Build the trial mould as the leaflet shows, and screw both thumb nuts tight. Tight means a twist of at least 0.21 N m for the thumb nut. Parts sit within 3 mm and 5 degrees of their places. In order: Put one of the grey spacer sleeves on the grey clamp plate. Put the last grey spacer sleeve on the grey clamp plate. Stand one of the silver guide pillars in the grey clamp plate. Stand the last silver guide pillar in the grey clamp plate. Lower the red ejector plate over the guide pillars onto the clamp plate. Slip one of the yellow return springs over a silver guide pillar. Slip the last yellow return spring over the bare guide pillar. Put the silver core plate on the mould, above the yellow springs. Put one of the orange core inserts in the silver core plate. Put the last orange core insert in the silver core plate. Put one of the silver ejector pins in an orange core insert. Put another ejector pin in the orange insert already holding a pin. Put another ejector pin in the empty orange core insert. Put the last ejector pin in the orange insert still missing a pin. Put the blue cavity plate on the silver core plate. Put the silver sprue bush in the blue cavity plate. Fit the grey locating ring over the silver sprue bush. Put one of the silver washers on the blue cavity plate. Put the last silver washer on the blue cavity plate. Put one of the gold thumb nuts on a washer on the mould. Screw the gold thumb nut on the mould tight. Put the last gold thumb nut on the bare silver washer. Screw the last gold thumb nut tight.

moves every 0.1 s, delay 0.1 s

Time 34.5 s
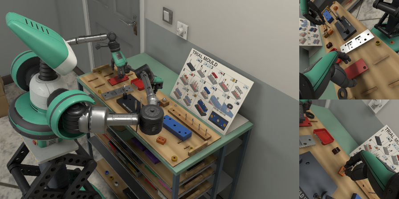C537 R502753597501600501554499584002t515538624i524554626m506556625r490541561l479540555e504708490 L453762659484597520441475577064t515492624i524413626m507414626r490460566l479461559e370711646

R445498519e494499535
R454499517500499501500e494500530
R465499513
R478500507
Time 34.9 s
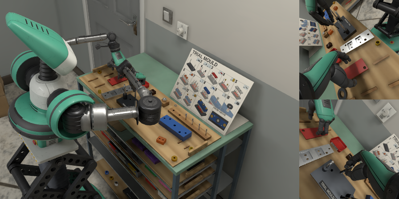C537 R480752604501600501553499585002t515538624i524554626m506556625r490541561l479540555e502707503 L453762659484597520441475577064t515492624i524413626m507414626r490460566l479461559e370711646

R488499504
hold
R499500500
hold
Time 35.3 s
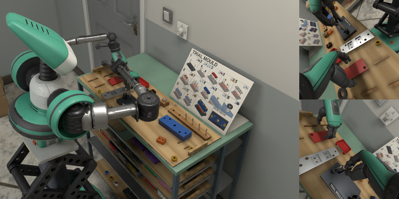C537 R474752607500600501553499585002t515538624i524554626m506556625r490541561l479540555e501707508 L453762659485597520441475577064t515492624i524413626m507414626r490460566l479461559e370711646

hold
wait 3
R499500499501500498500
R498502499504500496500
R498505499506500495500
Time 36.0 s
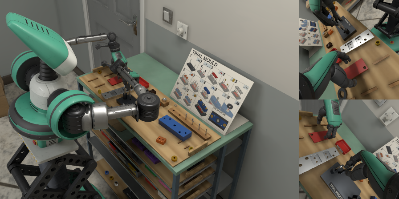C537 R474753607502600502553497585002t515538624i524554626m506556625r490541561l479540555e501708508 L453762659484597520441475577064t515492624i524413626m507414626r490460566l479461559e370711646

R498506499
R499506499502500499500
R499505500
R500506500
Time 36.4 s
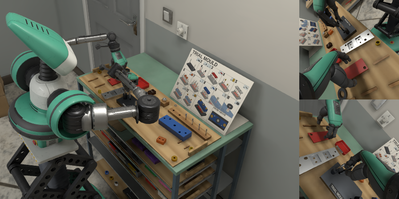C537 R474755606506600507553491585002t515538624i524554626m506556625r490541561l479540555e501709507 L453762659484597520441475577064t515492624i524413626m507414626r490460566l479461559e370711646

R500505500
R502505500
R502504500t501503499i499497499r499500499
R501504500
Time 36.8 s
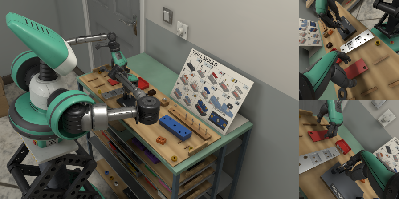C537 R474757607505600507553491585002t515538624i524554626m506556625r490541561l479540555e501710506 L453762659484597520441475577064t515492624i524413626m507414626r490460566l479461559e370711646

R500504500
R499505500
R499505500
R500506499
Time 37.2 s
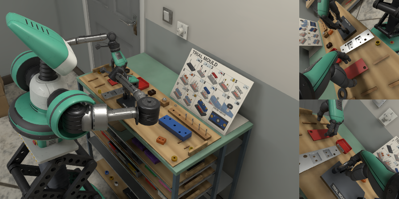C537 R474759607505600507553491585002t515537624i524553625m506556625r490541561l479540555e501712506 L453762659484597520441475577064t515492624i524413626m507414626r490460566l479461559e370711646

R500506499
hold
hold
R500500500
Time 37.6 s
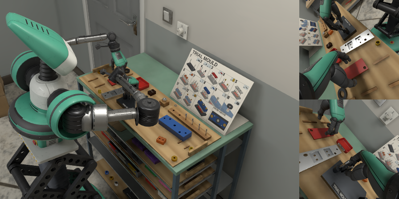C537 R474761606505600507553491585002t515537624i524553625m506556625r490541561l479540555e501713506 L453762659484597520441475577064t515492624i524413626m507414626r490460566l479461559e370711646

hold
Rm500499500
Rt500501500i500499500 L500506499
R500501500t500499500i500501500m500501500 L501513499500500499500
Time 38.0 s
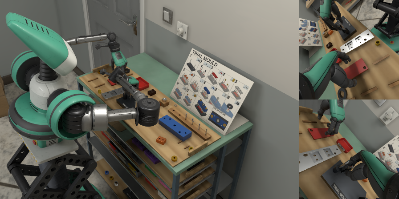C537 R474761606505600507553491585002t515538624i524553625m506556625r490541561l479540555e501713506 L453762659485597520441475577064t515492624i524413626m507414626r490460566l479461559e370711646

Ri500501500 L501521499
R500500500t500498500i500502500m500502500 L501524499
R500495500t500497500i500503500m500503500e500494501 L500523499
R500490500t500495500i500506500m500505500 L500517499
